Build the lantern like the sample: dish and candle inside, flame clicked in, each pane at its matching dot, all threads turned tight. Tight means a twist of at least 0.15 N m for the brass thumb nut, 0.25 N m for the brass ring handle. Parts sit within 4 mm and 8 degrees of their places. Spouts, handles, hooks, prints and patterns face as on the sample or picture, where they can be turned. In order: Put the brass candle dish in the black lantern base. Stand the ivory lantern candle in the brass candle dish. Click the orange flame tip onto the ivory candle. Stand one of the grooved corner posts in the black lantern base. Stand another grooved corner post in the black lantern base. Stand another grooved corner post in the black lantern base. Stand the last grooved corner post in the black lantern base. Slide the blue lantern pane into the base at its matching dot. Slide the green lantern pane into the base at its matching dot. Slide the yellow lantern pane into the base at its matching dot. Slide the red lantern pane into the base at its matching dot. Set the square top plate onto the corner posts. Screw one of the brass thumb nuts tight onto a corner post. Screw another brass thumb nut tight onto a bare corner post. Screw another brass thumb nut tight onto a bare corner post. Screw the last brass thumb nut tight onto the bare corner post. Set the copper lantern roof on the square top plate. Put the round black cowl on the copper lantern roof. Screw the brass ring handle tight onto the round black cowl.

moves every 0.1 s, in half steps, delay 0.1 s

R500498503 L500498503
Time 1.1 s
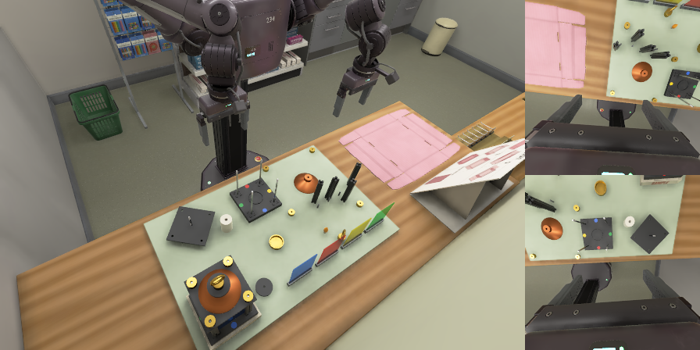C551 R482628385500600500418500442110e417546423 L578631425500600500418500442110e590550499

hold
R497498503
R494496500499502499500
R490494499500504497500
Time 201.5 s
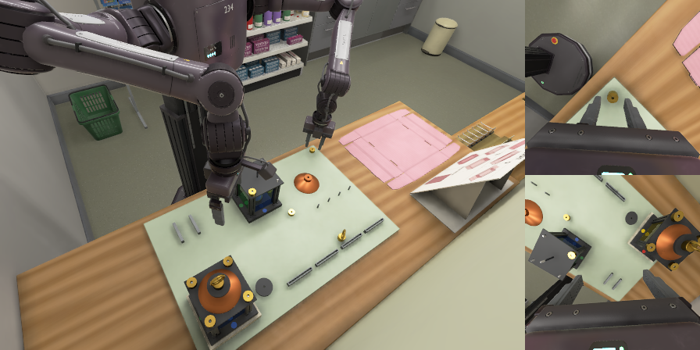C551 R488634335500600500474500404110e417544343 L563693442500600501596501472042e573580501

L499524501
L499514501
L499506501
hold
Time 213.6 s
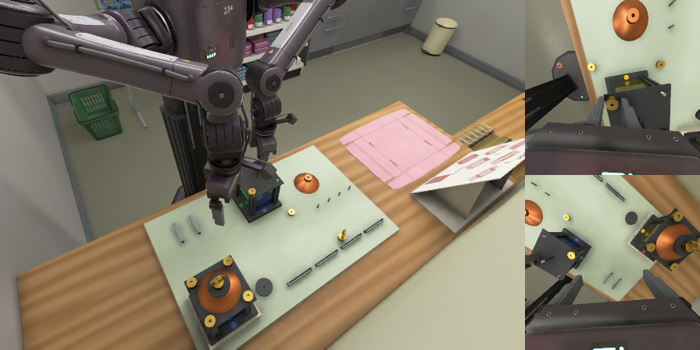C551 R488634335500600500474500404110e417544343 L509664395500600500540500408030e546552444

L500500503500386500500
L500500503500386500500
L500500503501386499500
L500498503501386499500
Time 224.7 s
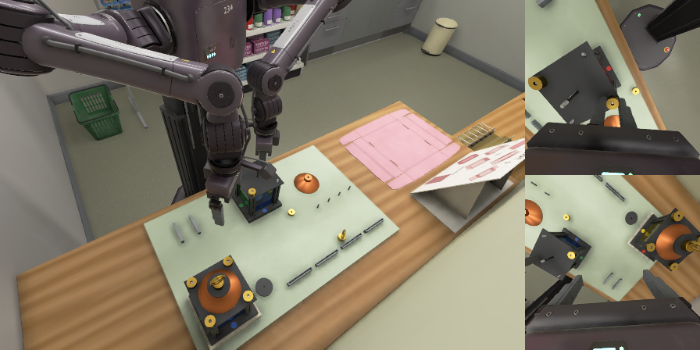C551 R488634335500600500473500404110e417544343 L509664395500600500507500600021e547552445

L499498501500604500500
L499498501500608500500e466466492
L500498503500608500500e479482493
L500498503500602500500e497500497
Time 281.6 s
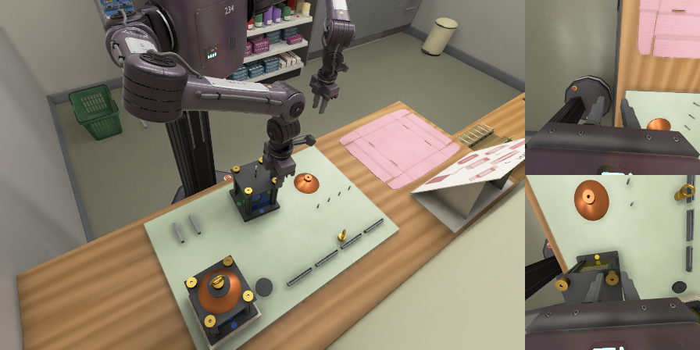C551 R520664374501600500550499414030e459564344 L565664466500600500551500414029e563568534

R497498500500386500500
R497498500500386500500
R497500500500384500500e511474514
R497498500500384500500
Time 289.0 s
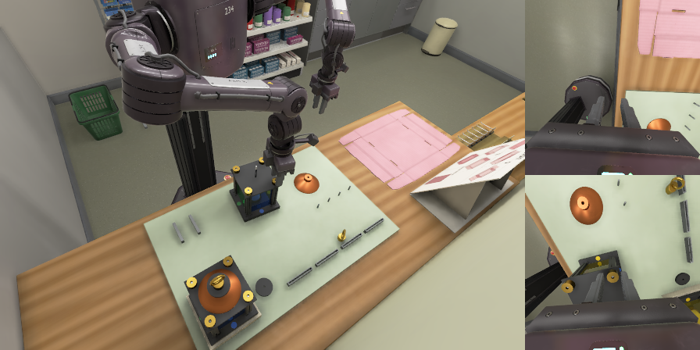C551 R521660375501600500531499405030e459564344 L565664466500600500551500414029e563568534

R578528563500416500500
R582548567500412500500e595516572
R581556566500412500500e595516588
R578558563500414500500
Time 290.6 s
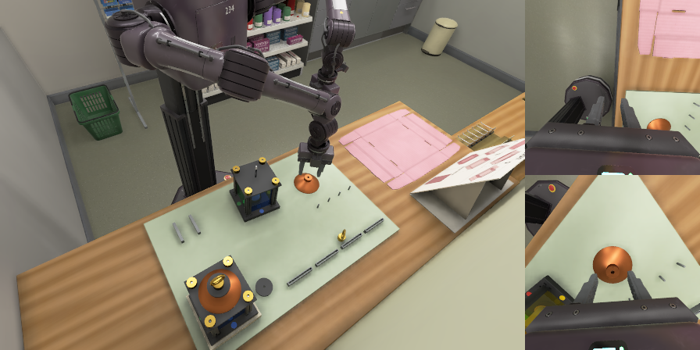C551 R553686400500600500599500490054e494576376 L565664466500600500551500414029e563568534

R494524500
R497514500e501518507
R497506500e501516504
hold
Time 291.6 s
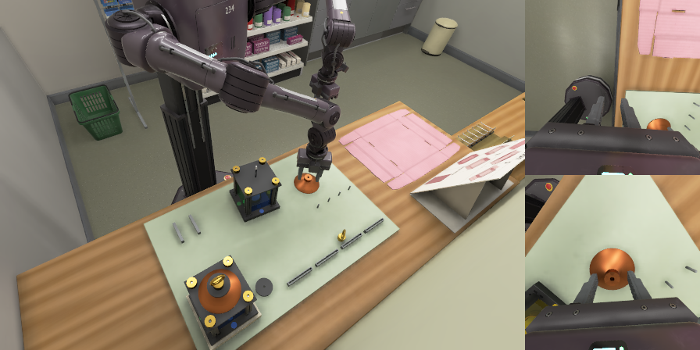C551 R553692400500600500599500490054e494583376 L565664466500600500551500414029e563568534

hold
hold
hold
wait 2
R496478499
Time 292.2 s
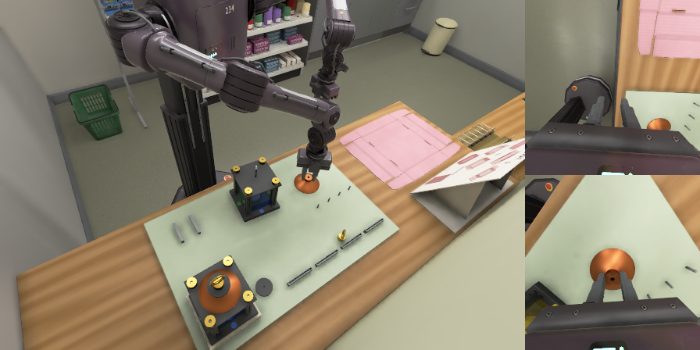C551 R553692400500600500599500490026e494583376 L565664466500600500551500414029e563568534

R491456497
R480430492
R467412487
R456406482
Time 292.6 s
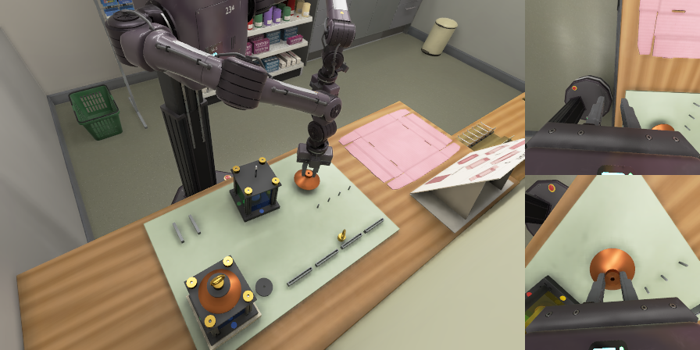C551 R552683399500600500599500490026e491577372 L565664466500600500551500414029e563568534

R448408479500502500500
R445408476e456438459
R440412475
R433418474500502503500
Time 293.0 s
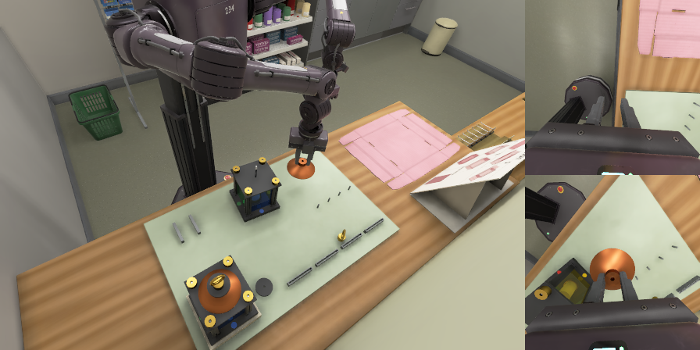C551 R541662395501600499599499489026e482563361 L565664466500600500551500414029e563568534

R428424471e436444465
R421432467e428440468
R414440465e419454465
R408450462500502500500e411458471
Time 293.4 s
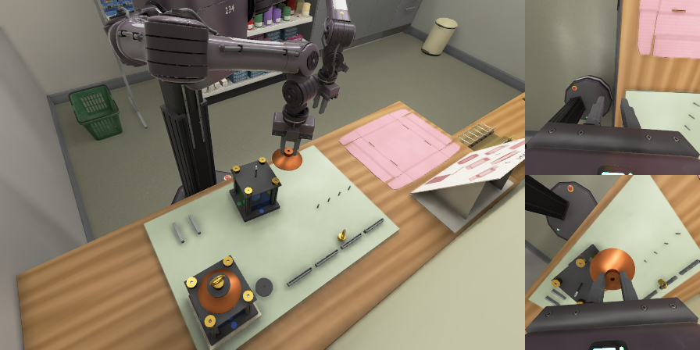C551 R526645388501600499599499488026e466550352 L565664466500600500551500414029e563568534

R409464461e409462478
R425490471501502501500e432486481
R448516479e460506483
R473524487e486510492
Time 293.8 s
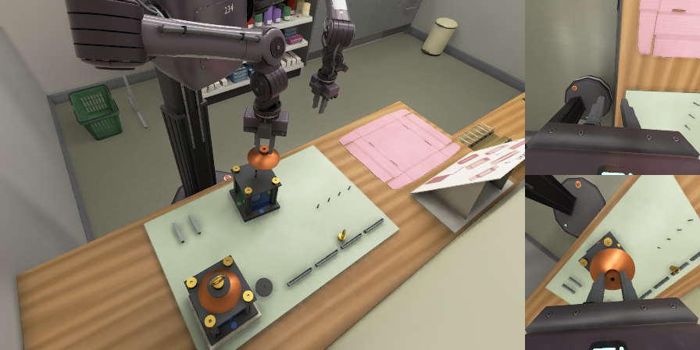C551 R508638381501600499599499487026e447543346 L565664466500600500551500414029e563567534

R491520497e503510497
R499514501e510510499
R499510501
hold
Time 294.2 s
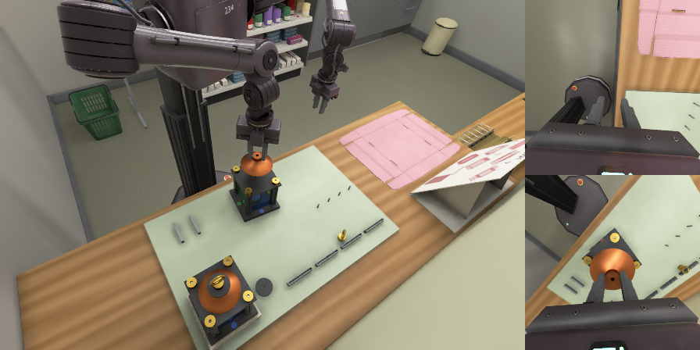C551 R505643379500600500599500487026e445545344 L565664465500600500551500414029e563567534

hold
R497500500
R497500500
hold
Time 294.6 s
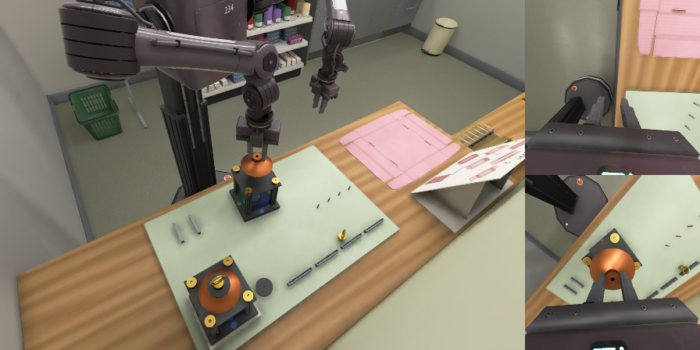C551 R505644379500600500599500487026e445546344 L565664466500600500551500414029e563567534

hold
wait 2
R496516499
R496536499
R496548499
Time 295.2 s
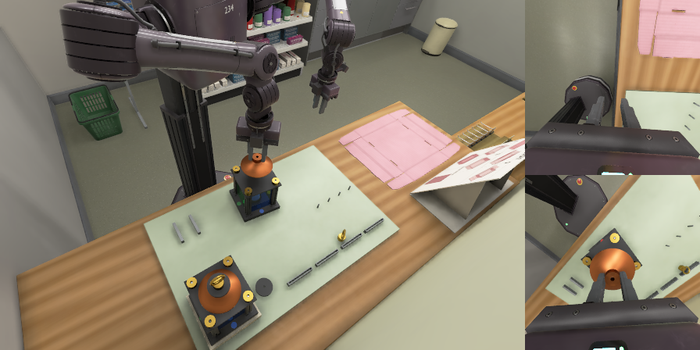C551 R504645379500600500599500487026e446547344 L565664466500600500551500414029e563567534

R496550499
R497538500
R496524501
R497514503
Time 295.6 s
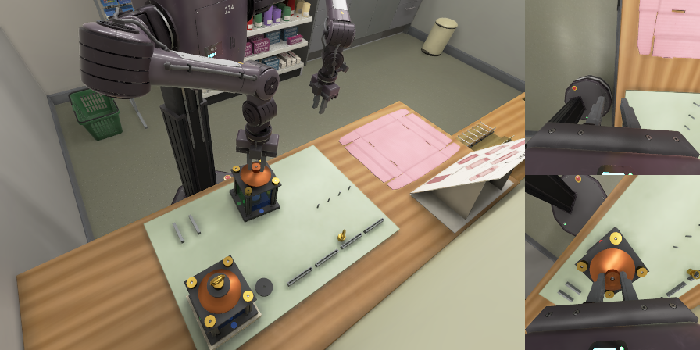C551 R504655379500600500599500487026e449552343 L565664465500600500551500414029e563567534

R497510500
R497504500
hold
hold
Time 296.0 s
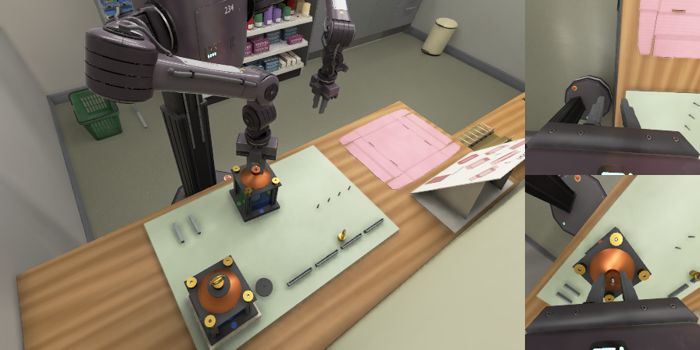C551 R504658379500600500599500487026e450554342 L565664466500600500551500414029e563567534

R497500500499500501516
hold
hold
hold
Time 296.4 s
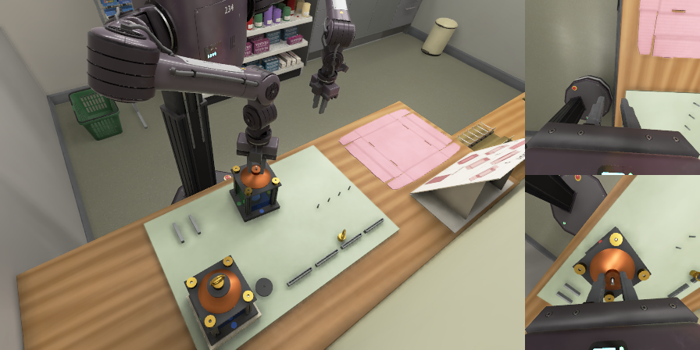C551 R504658379499600499599500487032e450554343 L565664466500600500551500414029e563567534

hold
hold
R497498500
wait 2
R497478497500498497500
R499460487500490497534e482474504
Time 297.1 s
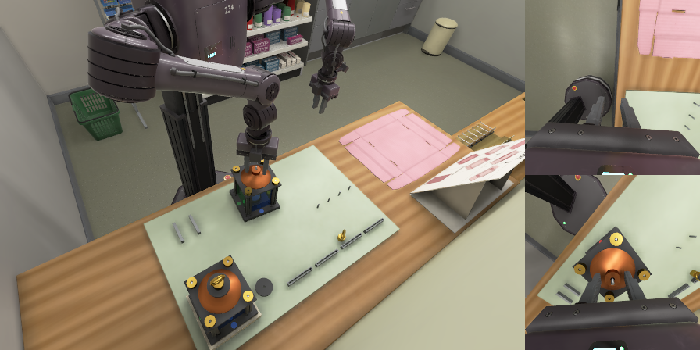C551 R504658379499600499599500487042e451554343 L565664466500600500551500414029e563567534

R501464459500462500500
R505480426501434501500
R508504407501420501500
R508526398500412500500e490500499
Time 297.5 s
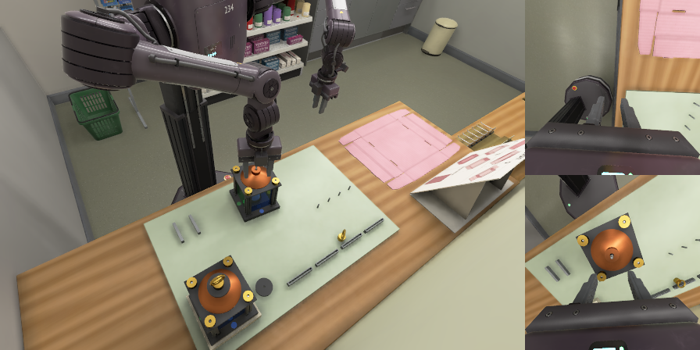C551 R506651367500600500597500522062e444549343 L565664466500600500551500414029e563567534

R508536398500410500500e496518493
R509534400499410499500e494544483
R508534401499410499500e493558479
R506534400499410499500e501554484
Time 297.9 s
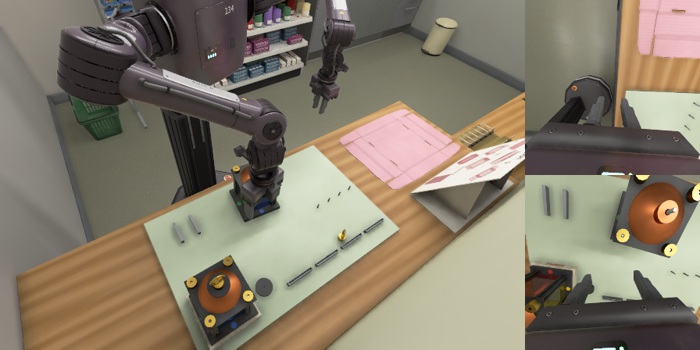C551 R508659344500600500561500579076e442553340 L565664466500600500551500414029e563568534

R506534400500410500500e518546493
R508534401500408500500e525542497
R509536402499408499500e533542501
R509538405499412499500e544540507
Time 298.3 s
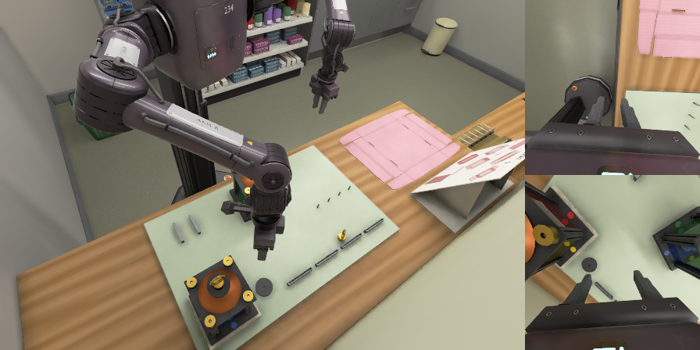C551 R510667322500600501496499600076e444564338 L565664465500600500551500414029e563567534

R507542422499428499500e547544510
R505548443499446499500e544548510
R501542470499470499500e530544510
R499528493e517530506
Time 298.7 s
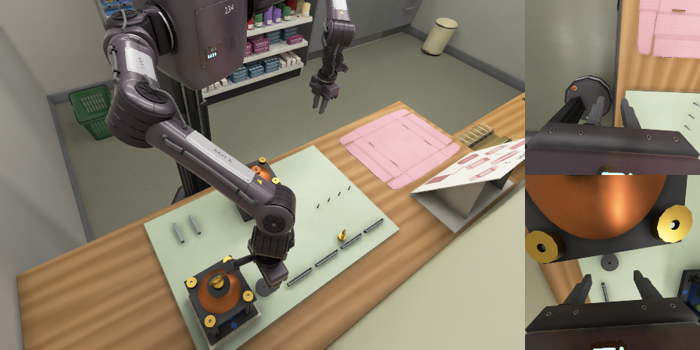C551 R512678306500600501450499586076e452573340 L565664465500600500551500414029e563567534

R497512500e511516506 Le501498496
hold
hold
R500496503500500500500
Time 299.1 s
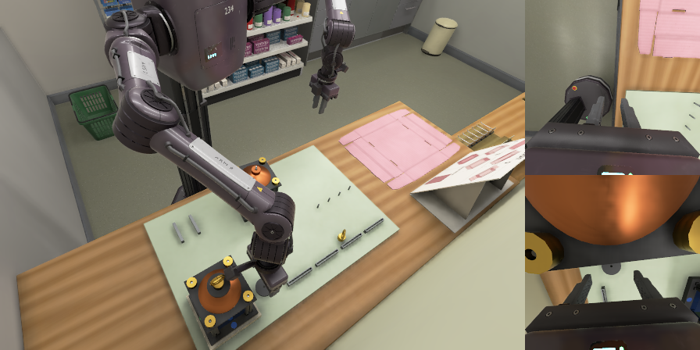C551 R512680305500600500448500586076e453577340 L565664466500600500551500414029e563568534

hold
R499502501
R501514501
R504528501
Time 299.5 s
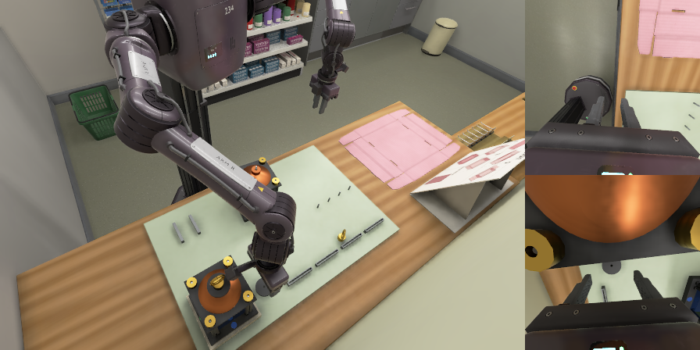C551 R512681305500600501448500586076e454577340 L565664465500600500551500414029e563568534

R504542501
R500550500
R499552501
R496546501
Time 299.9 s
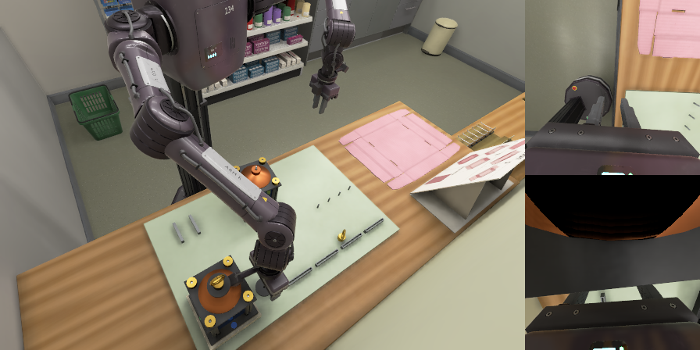C551 R513691305500600501448499586076e458583342 L565664465500600500551500414029e563568534

R496534501
R496520501
R497508503
hold
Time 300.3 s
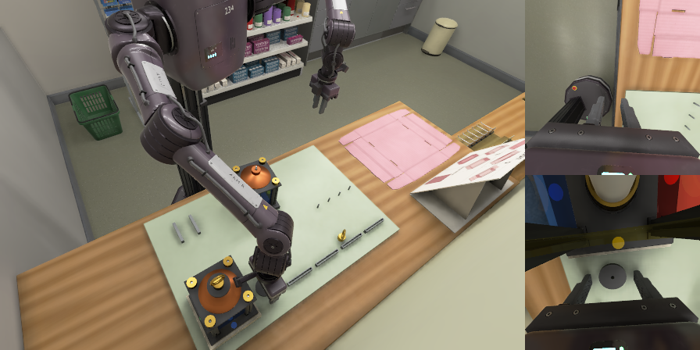C551 R513698305500600501448499586076e461589344 L565664465500600500551500414029e563568534

hold
R496498501500500500468
hold
hold
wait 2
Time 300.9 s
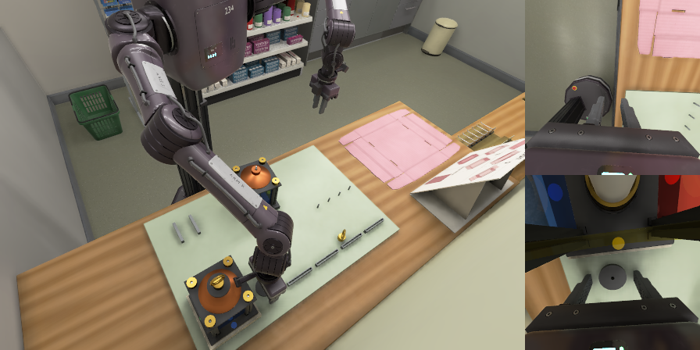C551 R513698305500600501448499586068e461589344 L565664465500600500551500414029e563568534

hold
hold
hold
R499498501500500500495
hold
